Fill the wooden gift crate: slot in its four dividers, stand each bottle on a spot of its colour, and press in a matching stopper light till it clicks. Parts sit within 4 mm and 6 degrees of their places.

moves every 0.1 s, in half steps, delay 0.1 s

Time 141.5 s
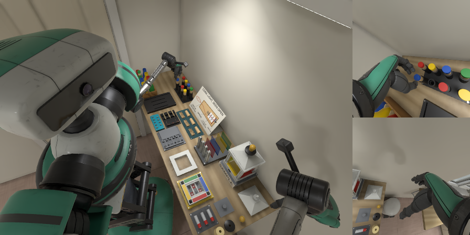C551 R584626277501600500600499499096t515488623i521606624m504606625r487607622l472604602e500580215 L503691494500600499464499407027t515474624i524433625m507432625r490459566l478461560e444664406

hold
hold
hold
hold
L499512502
L499522502502500501500
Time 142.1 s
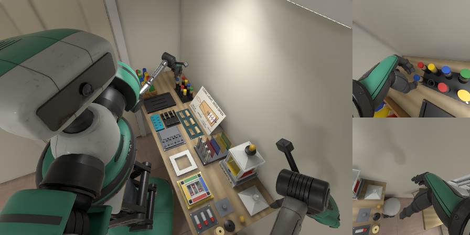C551 R584626277501600500600499499096t515488623i521606624m504606625r487607622l472604602e500580215 L502692494500600499464499407027t515474624i524433625m507432625r490459566l478461560e444664406

L500526500
L500524500t500498500i500502500m500503500
L500518500t500495500i500504500m500505500
L500512500m500505500
Lt500496500i500504500m500506500
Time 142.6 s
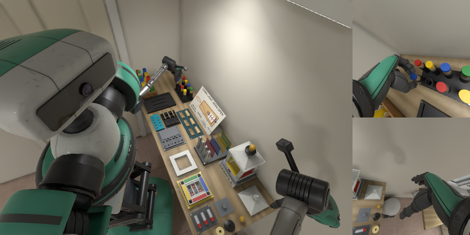C551 R584626277501600500600499499096t515488623i521606624m504606625r487607622l472604602e500580215 L502697494500600500464500407021t515471624i524435625m507435626r490459566l478461560e444665405

Lt500496500i500504500m500506500
Li500504500m500506499
Lt500501500i500504500m500500499
L500496500t500495498i499501499m500503498l501500499
L500474500t501488497i499503499m499506498r500500498l501499498
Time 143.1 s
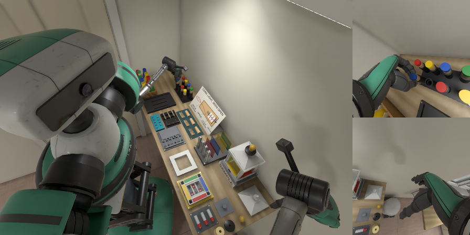C551 R584626277501600500600499499096t515488623i521606624m504606625r487607622l472604602e500580215 L502698494500600500464500407016t515471625i524439625m507439625r490459566l478461560e444665405

L500444500t502483495i499504498m499508497r500500497l501500497
L500422500t501487497m499506498l501500497
L498414499m500507497r500500497l501500497
L488422497t500489497r500500497
L474434496t500488496i499506498l500500498
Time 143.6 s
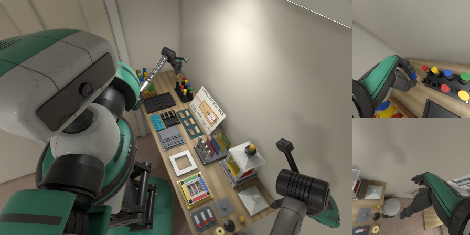C551 R584626277501600500600499499096t515488623i521606624m504606625r487607622l472604602e500580215 L501679494500600500464500407014t516468624i524439625m506440626r490460562l479461556e444662409

L453448494t500487496r500500497l500500498
L431456494t501486496m500508497l500500498
L416466489t501485495i499507498r500499497l500499498
L404472487t501484495m499509496l500499498
L399480487e452506480
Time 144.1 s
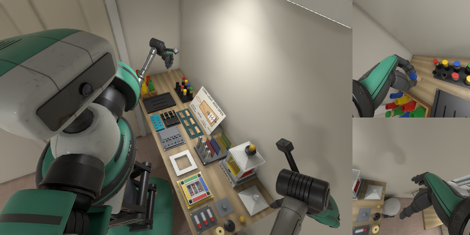C551 R584626277501600500600499499096t515488623i521606624m504606625r487607622l472604602e500580215 L482667492500600500464500407014t515468624i524439625m507440626r490459558l479460553e437663407

L399486487r500499498l500499499
L398488486500498500500l500499499
L398488486
L398492486r499499499l500499499
L401496488t500487496m500508497
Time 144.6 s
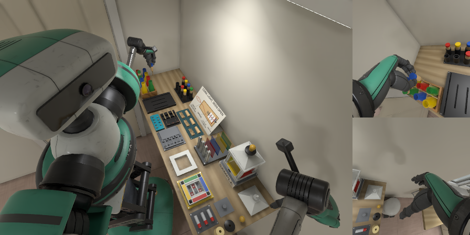C551 R584626277501600500600499499096t515488623i521606624m504606625r487607622l472604602e500581215 L454664488501600501464501407013t515468624i524439625m506440625r490458556l478459551e425664400

L418502490t500489497i499505499m500506498
L438510492r500499500
L465508495
Lm500507497
hold
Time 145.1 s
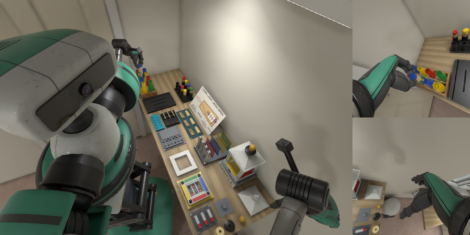C551 R584626277501600500600499499096t515488623i521606624m504606625r487607622l472604602e500581215 L440665487501600500464501407014t515468624i524439625m506440626r490457556l478458551e421664397

hold
hold
hold
hold
L500518500
L500536500
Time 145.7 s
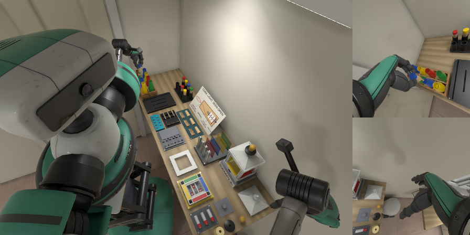C551 R584626277501600500600499499096t515488623i521606624m504606625r487607622l472604602e500581215 L440667487500600500464500407014t515468624i524439625m506440626r490457556l478458551e421665396

L500550500
L500556500
L500550500
L500540500
L498536499
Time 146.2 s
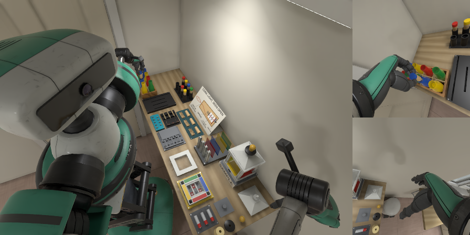C551 R584626277501600500600499499096t515488623i521606624m504606625r487607622l472604602e500581215 L441680487501600500464500407014t515468624i524439625m506440626r490457556l478458551e422667390

L498530499t501491498i499504499m500505498
L500518500t500497499i500501499m500502499
L500508500t500501500i500499500m500499500
Lt500501500
Lt500502500i500498500m500498500
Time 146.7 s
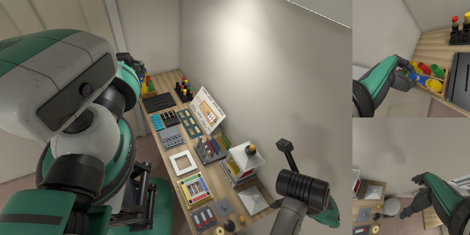C551 R584626277501600500600499499096t515488623i521606624m504606625r487607622l472604602e500581215 L440684487501600500464500407016t515470624i524438625m507439626r490457556l478458551e423668388

Lt500502500i500497500m500497500
Lt500505500i500494500m500493500r500501501l500501501
Lt500503500i500496500r500501502
Lm500496499r500502506l500501504
L502496501m500499499r500501504l501503505
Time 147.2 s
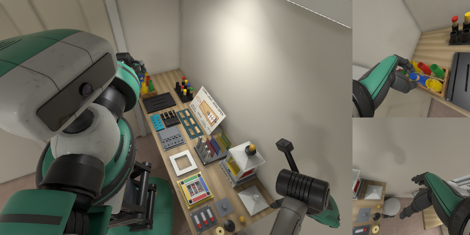C551 R584626277501600500600499499096t515488623i521606624m504606625r487607622l472604602e500581215 L440684487501600500464500407027t515474624i524433625m507432626r490458558l478459552e423668388

L504480500r500503504l501502506
L512464498r500501505l501500503
L528466496l500499503
L547476491l500500502
L572488488
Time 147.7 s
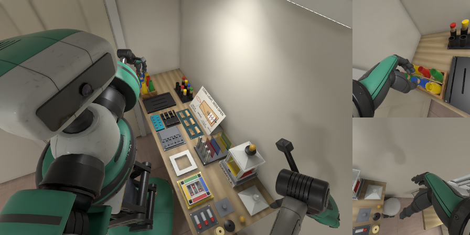C551 R584626277501600500600499499096t515488623i521606624m504606625r487607622l472604602e500581215 L446678486501600500464501407027t515474624i524433625m507432625r490460565l478461558e424668390

L590500487r500500501
L601510485
L606518485
L606522485
L604524484
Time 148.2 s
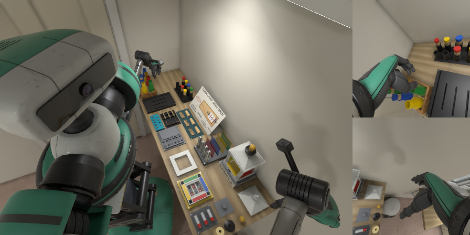C551 R584626277501600500600499499096t515488623i521606624m504606625r487607622l472604602e500581215 L471680482500600500464500407027t515474624i524433625m507432625r490460566l478461559e432670390

L604526484498502499500
L604526482
L604528482
L601528485500500500500
L585522487
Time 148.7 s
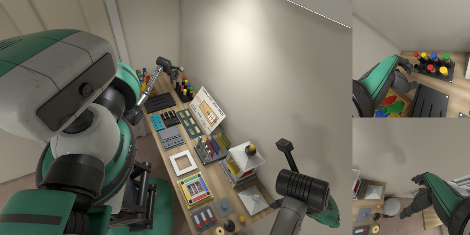C551 R584626277501600500600499499096t515488623i521606624m504606625r487607622l472604602e500581215 L502689477500600499464499407027t515474624i524433625m507432625r490460566l478461559e447671391

L565518490
L535510493
L512502498
L500500500
hold
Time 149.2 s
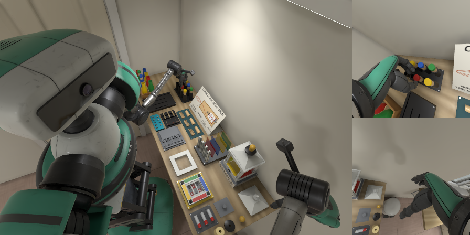C551 R584626277501600500600499499096t515488623i521606624m504606625r487607622l472604602e500581215 L511691475500600499464500407027t515474624i524433625m507432625r490460566l478461559e451671391

hold
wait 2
L500510500
L501522498
L501526498
L498522499t500497500i500502500m500502500
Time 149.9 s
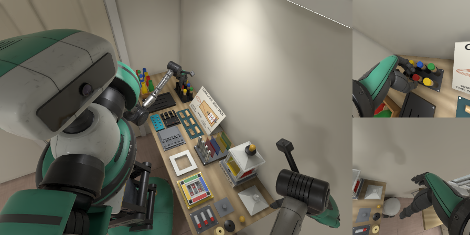C551 R584626277501600500600499499096t515488623i521606624m504606625r487607622l472604602e500581215 L511694475501600499464500407027t515474624i524433625m507432625r490460566l478461559e451671390

L498516499t500495500i500505500m500504500
L500510500t500495500m500504500
L500506500t500495500i500505500m500504500
Lt500495500i500505500m500504500
Lt500498500i499501500m500504500
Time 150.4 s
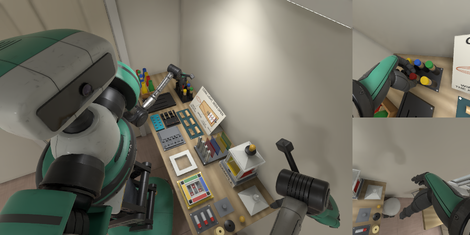C551 R584626277501600500600499499096t515488623i521606624m504606625r487607622l472604602e500581215 L511697475500600499464500407018t515469625i524437625m507436625r490460566l478461559e450671389

Li499501500m499500500
L500496500t501492498i499504499m500502499r500500499
L500474500t501485495i499507497m500505497r500500497l501499498
L500446500t502482494i499510497m500508497
L500422500r500500497l501499497
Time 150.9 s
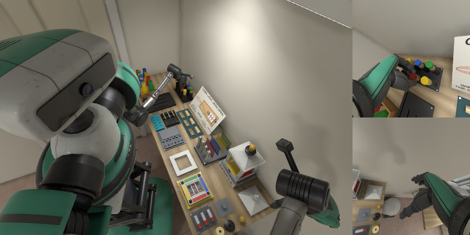C551 R584626277501600500600499499096t515488623i521606624m504606625r487607622l472604602e500581215 L511694475501600500464500407014t515467624i524438625m507437625r490460564l479461558e451671390

L497412501i498510497m499508497r500500497
L490422503l500500498
L478436506r500500497l500500498
L456448512
L434456519r500499497l500499498
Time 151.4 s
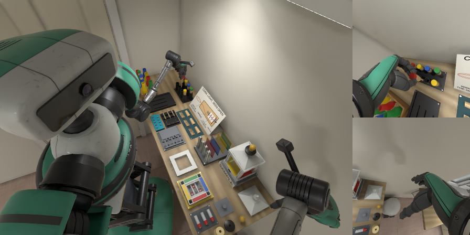C551 R584626277501600500600499499096t515488623i521606624m504606625r487607622l472604602e500581215 L507674476501600500464500407013t515467624i524439626m506438625r490460560l479460555e453668397

L417464523
L406472524r500499498l500499498
L403480525
L401486525r500499498l500499498
L401486527502498501500
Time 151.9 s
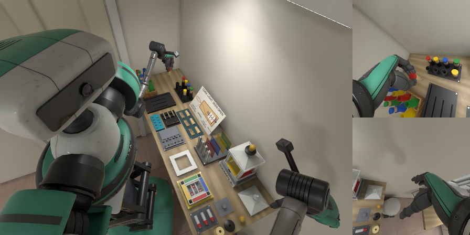C551 R584626277501600500600499499096t515488623i521606624m504606625r487607622l472604602e500581215 L484666482501600499464500407013t515467624i524439626m506438625r490459558l478459552e445667400

L401488527
L401492527t501484494r499498499
L405496526
L420504521
L440510515
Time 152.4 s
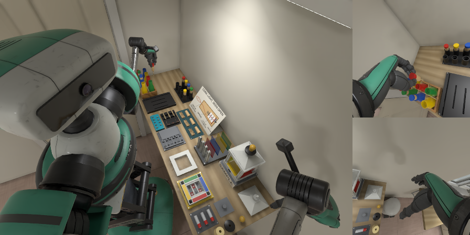C551 R584626277501600500600499499096t515488623i521606624m504606625r487607622l472604602e500581215 L460664489501600500464500407013t514467624i524439625m506438625r490457556l478458551e438666402

L469506507
L490502503
hold
hold
hold
hold
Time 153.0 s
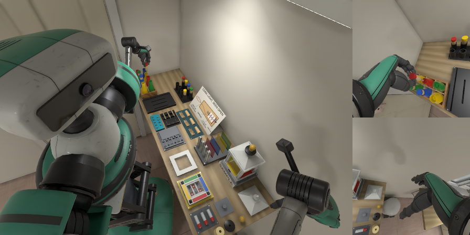C551 R584626277501600500600499499096t515488623i521606624m504606625r487607622l472604602e500581215 L451665492500600500464500407013t514467624i524439625m506438625r490457556l478458551e435665402

hold
L500518500501500498500
L500536500502500496500
L500550500
L498554499
L498550499
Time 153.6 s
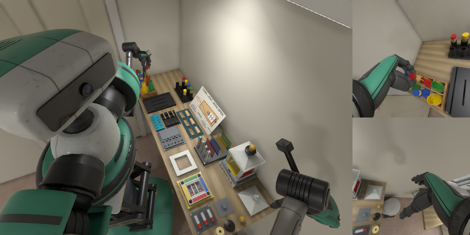C551 R584626277501600500600499499096t515488623i521606624m504606625r487607622l472604602e500581215 L451675492502600501464501407013t514467624i524439625m506438625r490457556l478458551e436668397

L500542500
L501534498
L501530498t502488497i499507498m500506498
L500518500t501496499i500503499m500502499
L500508500t500501500i500499500m500499500
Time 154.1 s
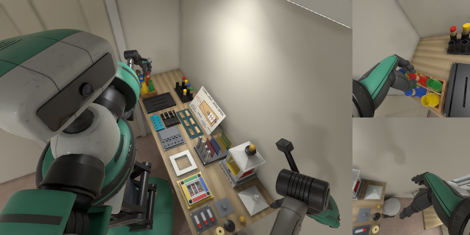C551 R584626277501600500600499499096t515488623i521606624m504606625r487607622l472604602e500581215 L451684492502600501464501407014t514467624i524439625m506438625r490457556l478458551e436670393

Lt500501500i500498500
Lt500501500i500498500m500498500
Lt500502500i500498500m500497500
Lt500505500i500495500m500495500r500501501l500501501
Lr500501502l500500503
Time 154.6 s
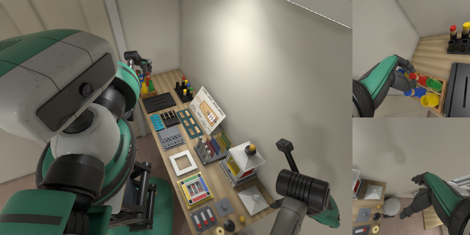C551 R584626277501600500600499499096t515488623i521606624m504606625r487607622l472604602e500581215 L451684491502600501464501407021t514470624i524435626m506434625r490457556l478458551e436670393

Lt501504500m500498500r500502506l500501504
L500496500r500501504l501502506
L503480499r501503504
L510466497r500501505l501501502
L525466491l500500502
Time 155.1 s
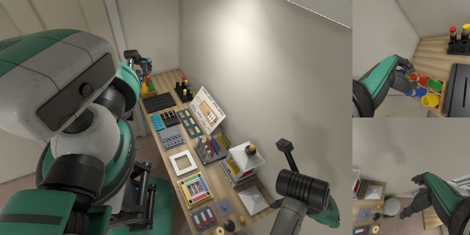C551 R584626277501600500600499499096t515488623i521606624m504606625r487607622l472604602e500581215 L452681491502600501464502407027t515474624i524432626m506432625r490460562l478460557e436669394

L544476483
L564488474
L583500467497500501500r500500501l501500501
L593510462
L596518461l501501501
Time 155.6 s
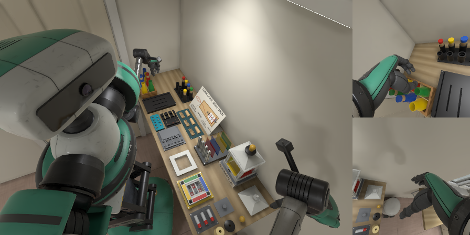C551 R584626277501600500600499499096t515488623i521606624m504606625r487607622l472604602e500581215 L471678484501600500465500406027t515474624i524432626m506432625r490460566l479460559e443671391

L596524461
L595526463500502500500
L595526463499502502500
L596528461
L596528461
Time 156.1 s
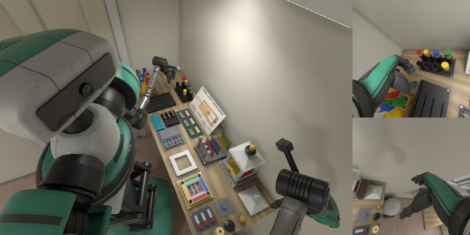C551 R584626277501600500600499499096t515488623i521606624m504606625r487607622l472604602e500581215 L494685474500600500464500407027t515474624i524432626m506432625r490460566l479461560e450673385

L593526462e519500490
L579520470e495498511
L558516478e482496523
L531508489e487496516
L508502497e495498507
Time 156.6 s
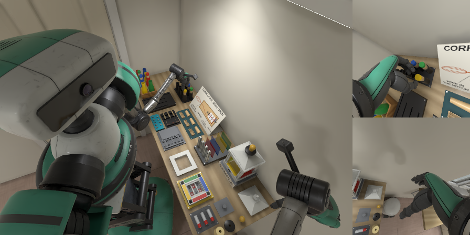C551 R584626277501600500600499499096t515488623i521606624m504606625r487607622l472604602e500580215 L515691466500600500464500407027t515474624i524432626m506432625r490460566l479461560e452672385

L501500498
hold
hold
hold
hold
L498510499e492500503
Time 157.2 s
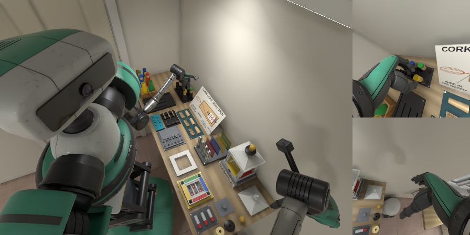C551 R584626277501600500600499499096t515488623i521606624m504606625r487607622l472604602e500580215 L515691465501600500464500407027t515474624i524432626m506432625r490460566l479461560e452672385

L498522499e484500507
L500524500e482500508
L500522500t500498500i499504500m501502500e482498508
L500518500t500495500i499506500m501504500e483498510
L500510500m500504500e485498511
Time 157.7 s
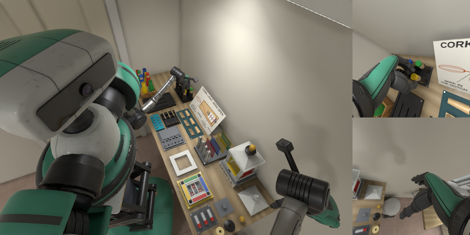C551 R584626277501600500600499499096t515488623i521606624m504606625r487607622l472604602e500580215 L515696465500600500464500407027t515474624i524432626m506432625r490460566l479461560e448672386

Lt500496500i500506500m500505500
Lt500496500i500506500m500505500
L500500500t500499500i500506500m500505500
Lt500497499i500502499m500501499
L498496499t501490497i499504498m500503498r500499498l500499498
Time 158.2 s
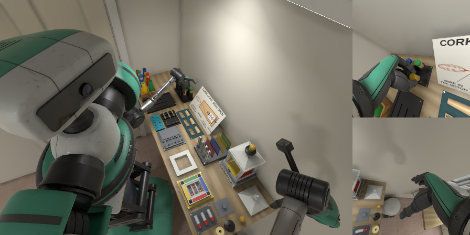C551 R584626277501600500600499499096t515488623i521606624m504606625r487607622l472604602e500581215 L515697465501600500464500407016t515470625i524440626m507438626r490460566l479461560e446672387

L498470499t502483495i499506497m499505497r500500497l501500497
L500440500t502482494i498508497m499507497
L500416500i498509497r500500497l501500497
L496410500i498510497r500500497
L483420504497502501500t501485495m500508497l500500497
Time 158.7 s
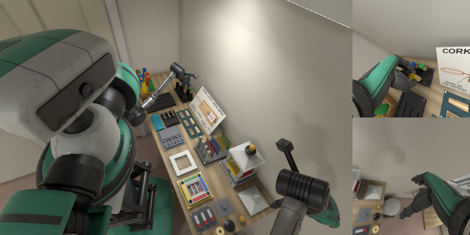C551 R584626277501600500600499499096t515488623i521606624m504606625r487607622l472604602e500581215 L515683465501600500464500407014t515467624i523440626m506438625r490460563l479461556e449671392

L465436507497504501500r500500497l500500498
L438448509500508500500
L413458512500510500500m500507497r500499497l500499498
L400470513500510500500
L393478515500510500500
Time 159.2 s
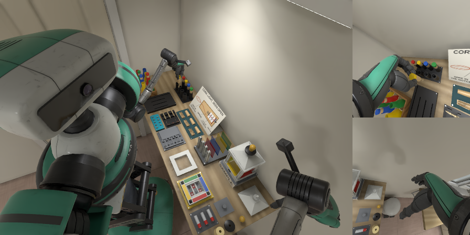C551 R584626277501600500600499499096t515488623i521606624m504606625r487607622l472604602e500581215 L499668468501600499458500409014t515468624i523440626m506438625r490460559l479460553e443670395

L390486516500510500500r500499498l500499499
L390488516502512501500
L390488516501512503500
L390490516499510502500r499499499l500499499
L390494516500510500500
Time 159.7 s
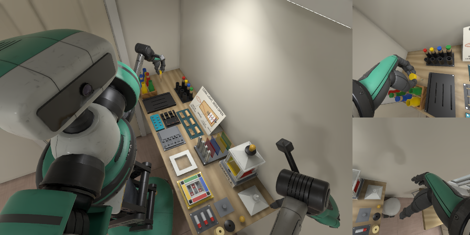C551 R584626277501600500600499499096t515488623i521606624m504606625r487607622l472604602e500581215 L469664472500600500449500414014t515468624i523440626m506438625r490459557l478459552e431669393

L393496515500510500500
L409502512500510500500
L431508511500508500500
L463508506
L488504502
